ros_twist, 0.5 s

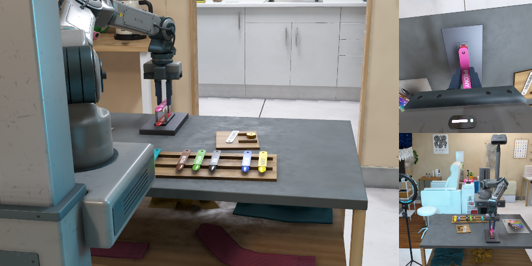R 729 -12 81, 0 0 -100, -2 -100 0, 19. Base. Camera -912 -427 508, 94 17 -30, 18 -98 -2

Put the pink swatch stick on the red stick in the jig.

twist: {linear: {x: 0.000, y: 0.000, z: -0.019}, angular: {x: 0.00, y: 0.00, z: 0.00}}
gripper: {position: 0.010}
cmd_vel: {linear: {x: 0.000, y: 0.000}, angular: {z: 0.000}}
